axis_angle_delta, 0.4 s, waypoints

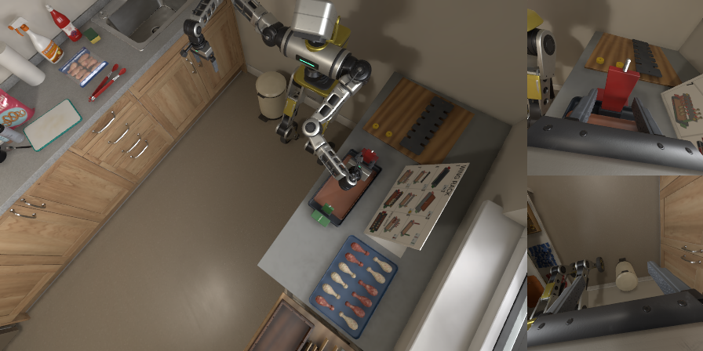R 308 -458 282, 0 0 -100, 0 -100 0, 110. L 243 441 99, -90 8 -42, 9 100 0, 62. Base. Camera 858 397 1281, -21 -26 -94, -58 81 -9

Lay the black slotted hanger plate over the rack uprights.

right position: 0.0 0.0 0.0
left position: 3.0 2.5 5.0; rotation: -0.13 -0.93 0.34 18.1
base: 0.0 0.0 0.0
